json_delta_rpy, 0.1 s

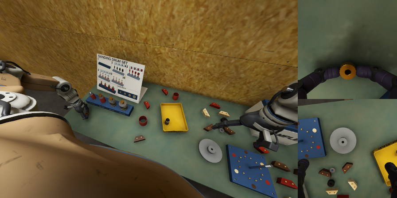R 356 -201 262, 0 0 -100, 0 100 0, 126, tips 0 -74 146, 0 74 147. L 195 616 1, 0 0 -100, 70 72 0, 21, tips 0 20 130, 0 -17 130. Base. Head 28 51. Camera 82 38 658, 55 29 -78, 47 -88 0

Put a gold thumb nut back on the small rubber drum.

{"left": {"position": {"x": 0.1, "y": 0.3, "z": 4.5}, "grip": 0.05}}
